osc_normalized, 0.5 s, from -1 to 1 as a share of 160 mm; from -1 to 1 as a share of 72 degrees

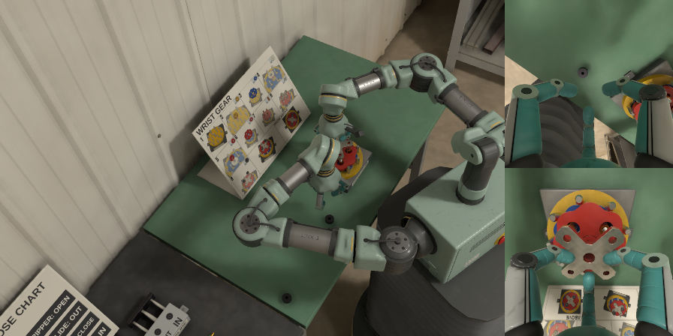R 499 51 101, 0 0 -100, 15 99 0, 36, tips 0 -30 133, 25 17 133, -15 9 127. L 350 201 126, 0 -1 -100, 99 11 0, 39, tips 0 29 133, 23 -13 133, -23 -13 132. Base. Camera -390 770 1676, 51 -24 -82, -56 -82 -11

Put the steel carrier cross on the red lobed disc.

[-0.007, -0.007, -0.058, -0.004, -0.017, 0.022, 0.70, 0.000, 0.000, 0.000, 0.003, -0.008, -0.005, 0.000, 0.000, 0.000, 0.000, 0.000, 0.000, 0.000, 0.000, 0.000, 0.45, 0.000, -0.008, -0.002, 0.000, 0.000, 0.000, 0.000, 0.000, 0.000, 0.000, 0.000, 0.000]
